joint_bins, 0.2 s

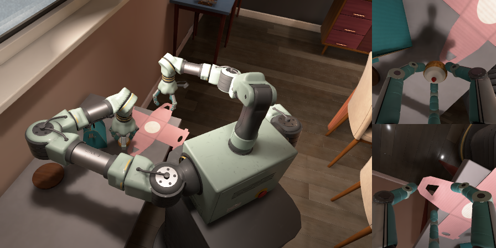R joints 80 12 -81 62 -136 111 66, 603 -62 820, -2 3 -100, -61 79 4, 78, tips 0 -48 147, 41 23 146, -41 24 147. L joints 96 47 -99 124 -129 107 -36, 424 228 873, 7 9 -99, 19 -98 -8, 45, tips 0 34 146, 25 -14 147, -25 -14 147. Torso joints 291. Base. Camera -257 374 1751, 55 -37 -75, -47 -88 8

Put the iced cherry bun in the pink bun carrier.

127 128 128 127 129 128 129 143 128 128 128 128 128 128 128 128 128 122 98 130 104 127 129 139 54 128 128 128 128 128 128 128 128 128 128 128 128 128
